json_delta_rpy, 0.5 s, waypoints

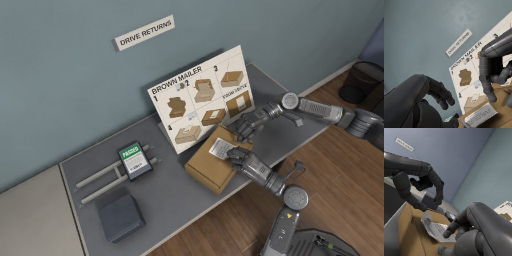R 613 -86 910, 16 63 -76, 38 67 64, 5, tips 15 32 124, 15 61 125, 6 43 74, -10 40 66, -22 39 60. L 590 3 940, 82 1 -57, -57 -1 -82, 21, tips 15 -31 124, 23 -66 125, 6 -67 125, -10 -40 66, -21 -39 59. Base. Camera 435 330 1644, 41 -39 -82, -77 -64 -8

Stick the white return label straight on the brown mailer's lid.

{"right": {"position": {"x": -0.5, "y": 0.3, "z": -3.8}, "rotation": {"roll": -0.2, "pitch": 0.2, "yaw": 0.1}, "grip": 0.15, "thumb": {"thumb_x": -1.4, "thumb_y": -9.2, "thumb_z": 1.2}, "index": {"index_x": 0.2, "index_y": 0.6, "index_z": 0.2}, "middle": {"middle_x": -0.1, "middle_y": -0.1, "middle_z": -0.1}, "ring": {"ring_x": -0.8, "ring_y": 0.0, "ring_z": -0.1}, "little": {"little_x": 0.5, "little_y": 0.0, "little_z": 0.8}}, "left": {"position": {"x": 5.7, "y": -0.3, "z": 3.1}, "rotation": {"roll": 0.1, "pitch": -0.1, "yaw": 0.0}, "grip": 0.25, "thumb": {"thumb_x": 0.0, "thumb_y": 3.6, "thumb_z": 0.7}, "middle": {"middle_x": 0.0, "middle_y": -0.5, "middle_z": -0.6}, "ring": {"ring_x": -0.1, "ring_y": 0.0, "ring_z": 0.0}, "little": {"little_x": 0.2, "little_y": -0.1, "little_z": 0.0}}, "base": {"forward": 0.2, "left": -0.1, "turn_left": 0.0}}
